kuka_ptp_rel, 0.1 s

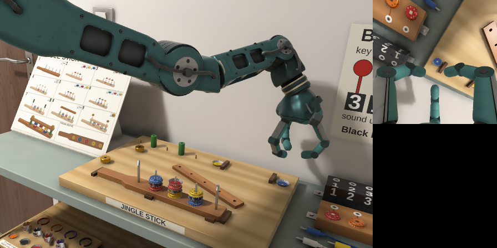R joints 27 63 39 -35 -81 -120, 603 -336 106, 0 0 -100, -4 100 0, 41, tips 0 -29 136, 25 14 136, -25 14 136. Torso joints 627. Base. Camera -133 -460 414, 82 46 -33, 50 -86 5

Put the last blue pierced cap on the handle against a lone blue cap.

PTP_REL {A1 0.01, A2 0.04, A3 -0.16, A4 -0.01, A5 0.10, A6 0.06}
SET_torso({t1 -7.8})
